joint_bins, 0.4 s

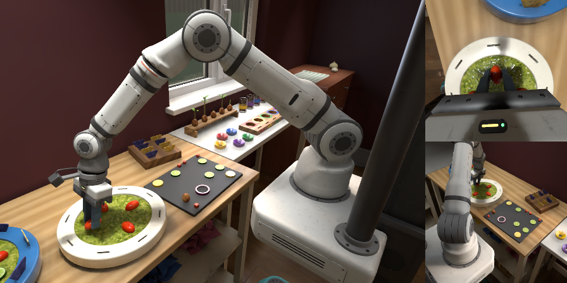R joints -44 50 89 16 35 -61, 494 461 873, -1 21 -98, 100 2 -1, 27. Torso joints 545. Base. Camera -101 689 1406, 56 -69 -45, -77 -64 3

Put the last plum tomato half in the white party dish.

127 134 127 130 123 126 61 128 128 128 128
